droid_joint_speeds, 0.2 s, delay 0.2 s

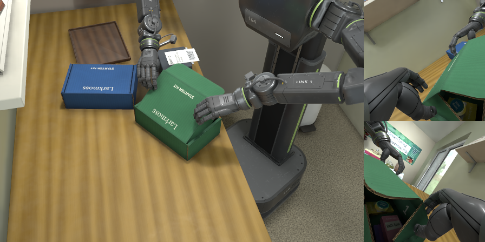R joints 96 63 -121 117 -32 -6 126, 505 -122 119, 24 48 -84, 67 55 50, 32, tips 13 19 104, 18 65 105, 3 62 105, -11 58 102, -23 60 92. L joints 111 54 -131 127 13 -27 99, 489 96 139, 21 -35 -91, -81 46 -36, 38, tips 12 -14 105, 18 -65 105, 4 -64 105, -10 -65 102, -23 -67 92. Torso joints 710. Base. Camera 1058 618 958, -45 -50 -74, -75 66 1

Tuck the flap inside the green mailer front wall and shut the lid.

[-0.03, -0.01, 0.02, -0.01, -0.01, 0.00, 0.00, 0.59, 0.000, 0.000, 0.000, 0.000, 0.000, 0.000, 0.000, 0.000, 0.000, 0.000, 0.000, 0.000, 0.000, 0.000, 0.000, 0.25, -0.21, 0.23, 0.15, 0.93, -0.63, -0.19, 0.21, 0.000, -0.035, 0.001, 0.000, 0.033, -0.004, -0.005, 0.036, 0.001, -0.005, 0.031, 0.001, -0.001, 0.022, 0.012, 0.004, 0.000, 0.000, 0.00]
